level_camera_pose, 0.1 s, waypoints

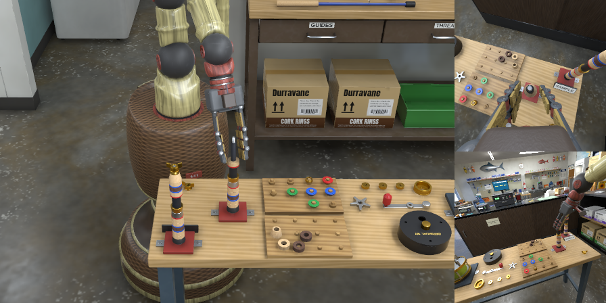R 17 944 1286, 15 89 -42, -94 0 -34, 43. Base. Camera 1153, 0 59 81, 100 0 0
R504736571515589458406500466043 B500500500

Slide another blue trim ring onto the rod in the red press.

R504736571516590458406500466044 B500501500
